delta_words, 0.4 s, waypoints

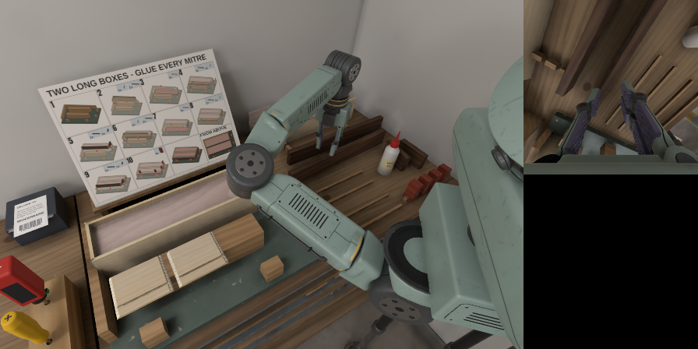R 192 578 690, -1 100 -1, 88 0 -47, 34. Base. Camera 693, -1 71 70, 100 1 0

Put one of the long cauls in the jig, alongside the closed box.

R right 78 down 19 away 55 cw 30 B500500500
